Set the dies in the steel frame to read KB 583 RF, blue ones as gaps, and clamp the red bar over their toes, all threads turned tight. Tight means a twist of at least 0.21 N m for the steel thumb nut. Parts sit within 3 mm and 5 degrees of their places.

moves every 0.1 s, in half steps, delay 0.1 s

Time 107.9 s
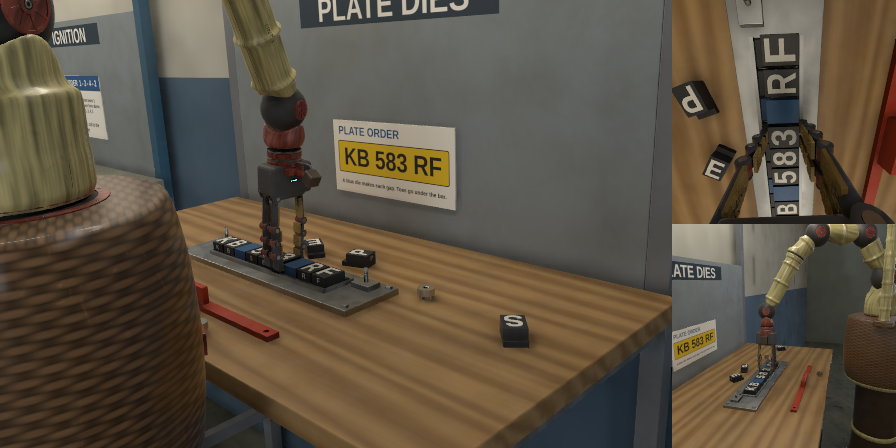C516 R472595556494600506427500432047e452440497

hold
R498500496500500500512
hold
hold
hold
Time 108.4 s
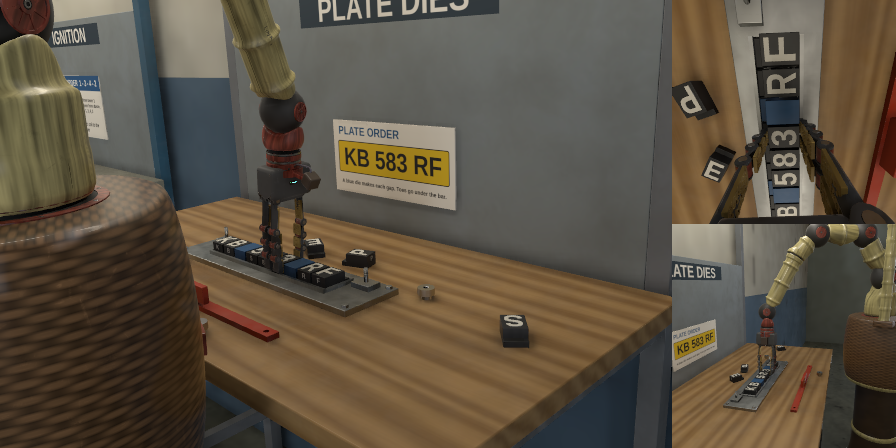C516 R472596556494600506427500432047e451441497

hold
hold
R499490498
R498466496
R491440491500500500479
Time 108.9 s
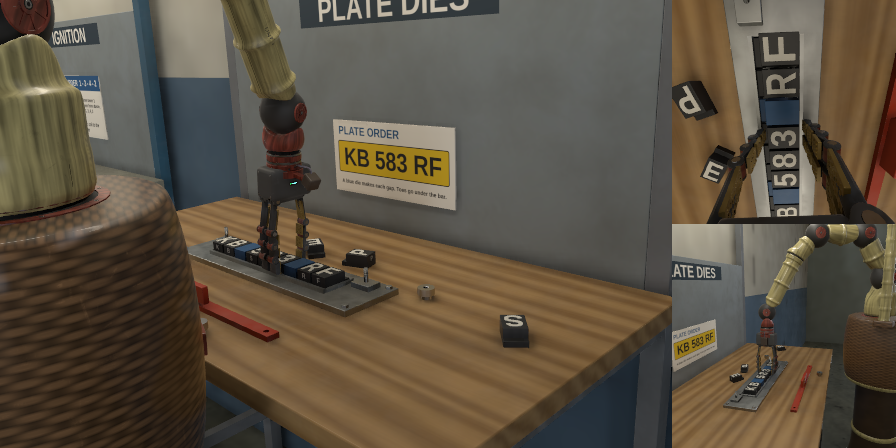C516 R472597556494600506427500432059e451441497

R460432472499500498500
R424444450495500496500
R398468437494500497500
R393484435494500497500
R393496432494500497500
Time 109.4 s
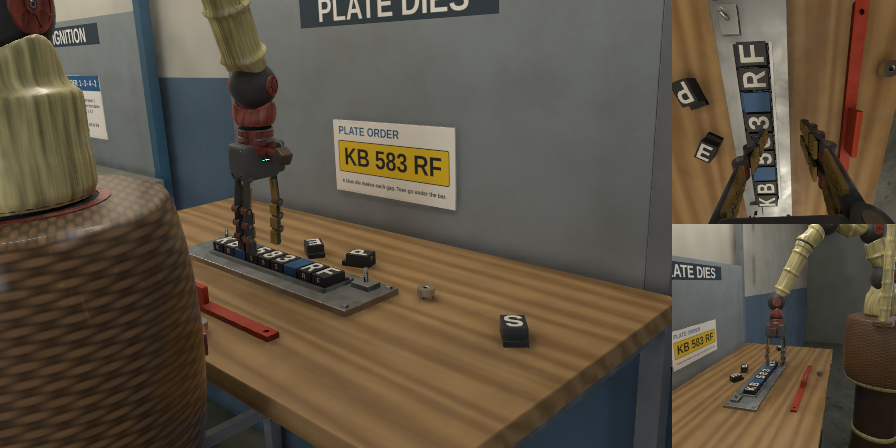C516 R462584550496600505427501432052e442427490

R399498434
R411502439495500498500
R426506451
R452512469497500499500
R474516480
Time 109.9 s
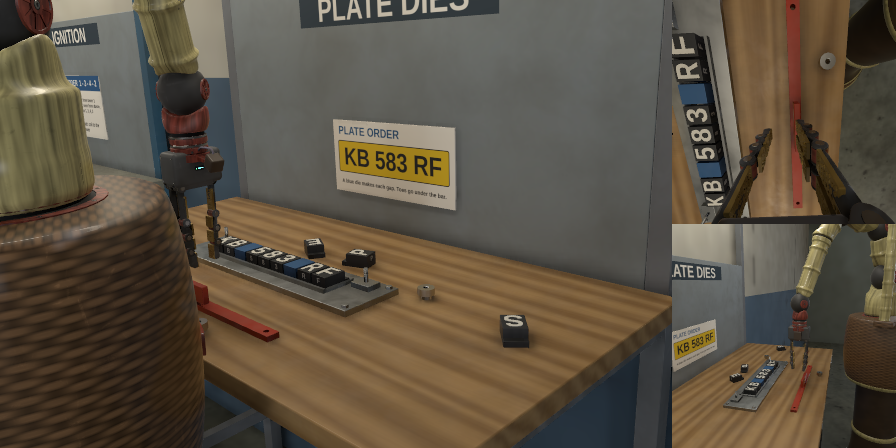C516 R437584534500600501427500432038e428422486

R489512492
R496504497500500500500
hold
R498496496
hold
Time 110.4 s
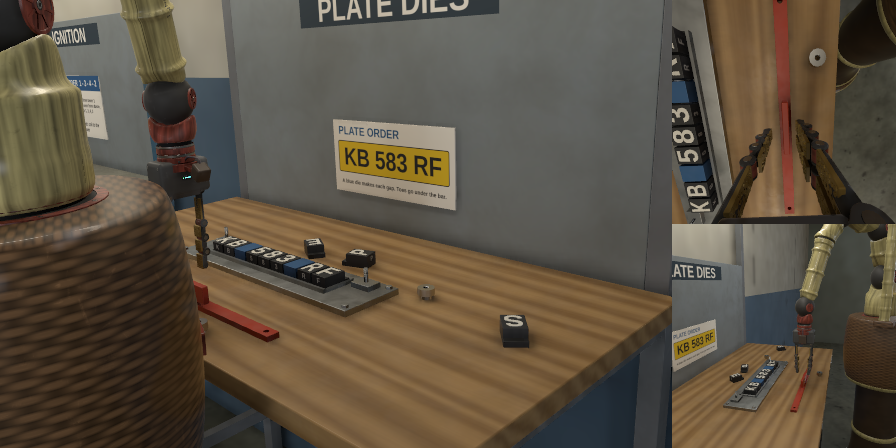C516 R432588531500600500427500432038e426423487

hold
hold
R496514497
R494530497
R495542496
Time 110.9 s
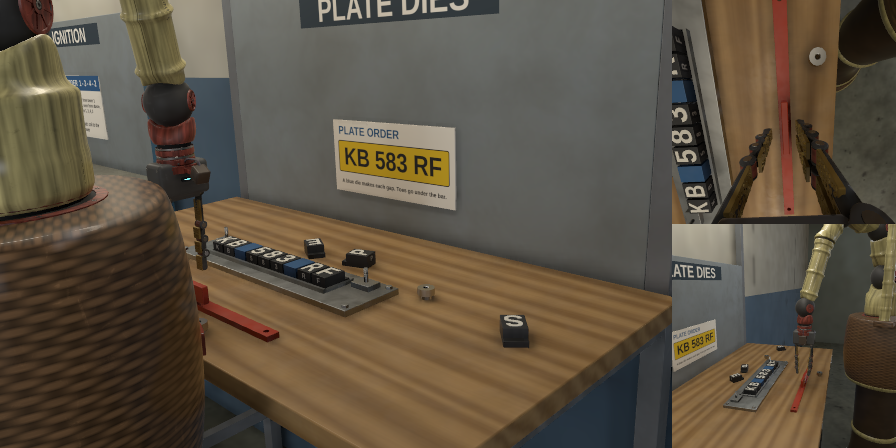C516 R431589531500600500427500432038e426424488

R496540497500498500486
R498532496
R498516496500500500462
R500504496
R500500496
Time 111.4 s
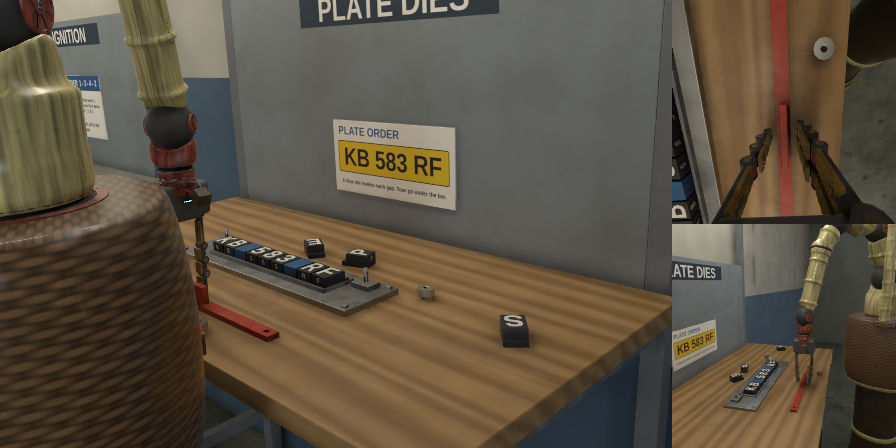C516 R431598531500600499427499432038e426431493

hold
hold
hold
hold
hold
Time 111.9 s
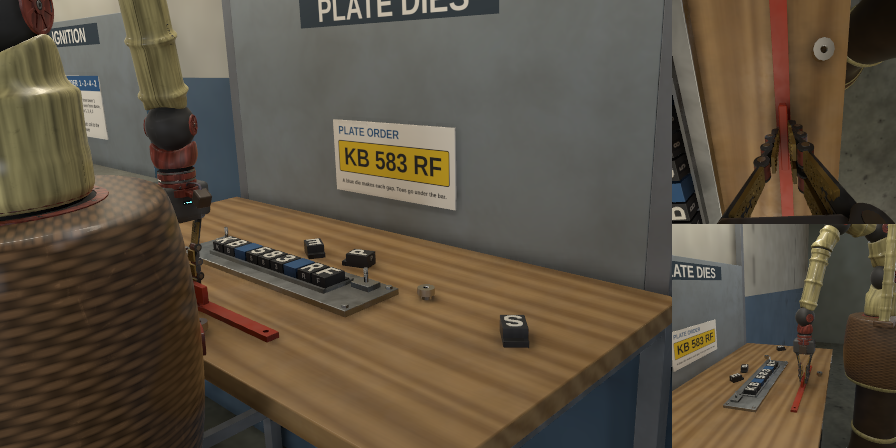C516 R431598531500600499427500432012e426432493

hold
R499472498
R500446500
R502416504
R506404503
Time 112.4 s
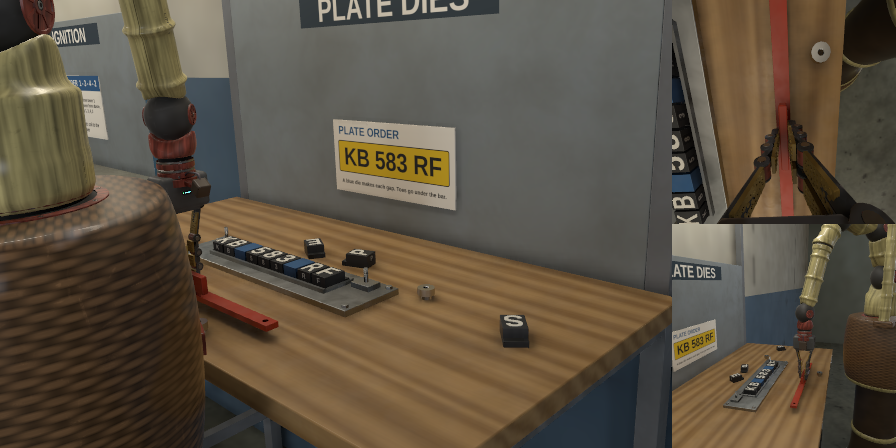C516 R431592531500600500427500432011e426428491

R527416524
R549442549
R567472566
R572486571
R573494568
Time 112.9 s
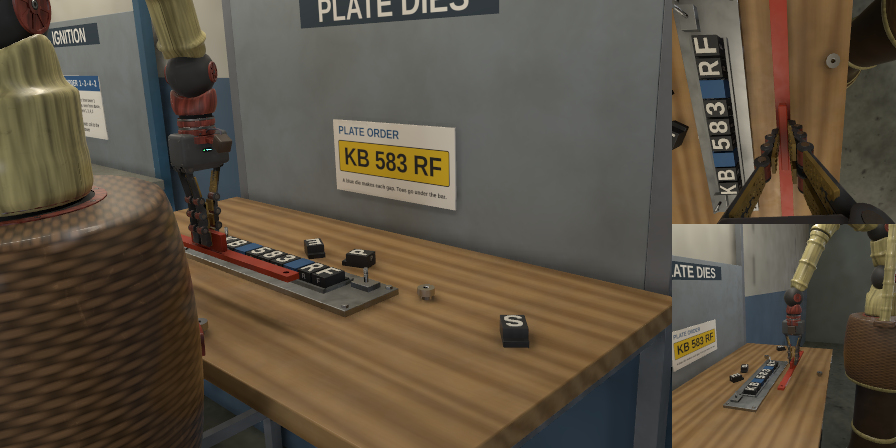C516 R442578541500600499427499432011e430419486

R570492567
R569492565
R570492567504502498500
R572496566
R569498565
